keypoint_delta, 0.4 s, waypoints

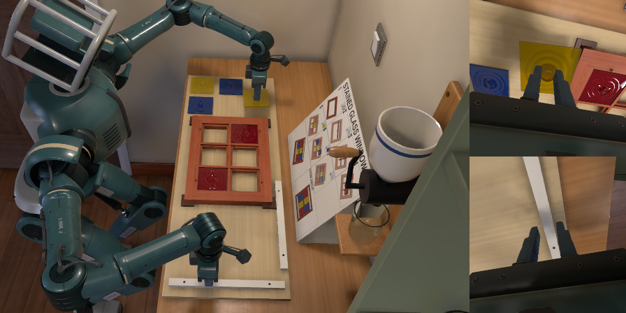R -23 1053 544, 0 100 0, -1 0 -100, 28. L 117 1028 1216, 0 100 1, -4 1 -100, 20. Base. Camera 1118, 3 74 67, 100 -4 0

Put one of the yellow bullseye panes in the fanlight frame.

R500500500 L476500355498500521499500481 B500500500
